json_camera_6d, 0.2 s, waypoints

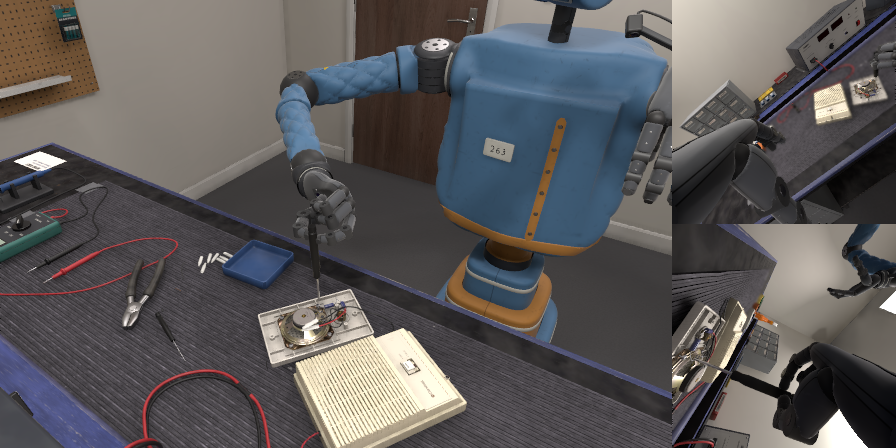R -35 21 687, -41 58 -70, 87 2 -49, 0, tips 18 34 108, 25 55 109, 6 45 63, -14 43 56. L 403 -71 592, 0 83 55, 55 -46 69, 96, tips 17 13 122, 29 -106 123, 6 -107 125, -18 -107 121. Camera 548, 0 -83 -55
{"right": {"position": [-0.035, 0.021, 0.687], "rotation": [0.273, 0.815, 0.511, 0.870, 0.018, -0.493], "gripper": 0.000, "thumb": [0.018, 0.034, 0.108], "index": [0.025, 0.055, 0.109], "middle": [0.006, 0.045, 0.063], "ring": [-0.014, 0.043, 0.056]}, "left": {"position": [0.403, -0.071, 0.592], "rotation": [-0.834, -0.302, 0.461, 0.551, -0.464, 0.693], "gripper": 0.096, "thumb": [0.017, 0.013, 0.122], "index": [0.029, -0.106, 0.123], "middle": [0.006, -0.107, 0.125], "ring": [-0.018, -0.107, 0.121]}}

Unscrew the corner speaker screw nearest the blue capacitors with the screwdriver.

{"right": {"position": [-0.034, 0.020, 0.687], "rotation": [0.280, 0.823, 0.494, 0.836, 0.043, -0.547], "gripper": 0.000, "thumb": [0.020, 0.041, 0.105], "index": [0.024, 0.047, 0.104], "middle": [0.006, 0.045, 0.063], "ring": [-0.013, 0.043, 0.056]}, "left": {"position": [0.403, -0.071, 0.592], "rotation": [-0.835, -0.302, 0.461, 0.551, -0.463, 0.694], "gripper": 0.096, "thumb": [0.017, 0.013, 0.122], "index": [0.029, -0.106, 0.123], "middle": [0.006, -0.107, 0.125], "ring": [-0.018, -0.107, 0.121]}}
